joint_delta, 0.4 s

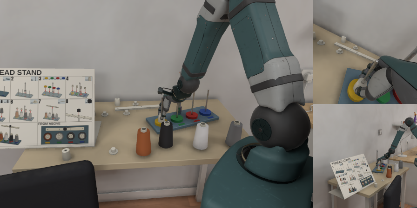R joints 27 27 131 -19 28, 512 -196 841, 24 20 -95, 65 -76 0, 20, tips 16 27 125, 24 62 125, 7 63 125. Torso joints 580. Base. Camera 22 497 1309, 54 -72 -44, -79 -61 3

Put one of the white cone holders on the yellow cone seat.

R499501500501500514t499493500i500509500m500508500 B500500500
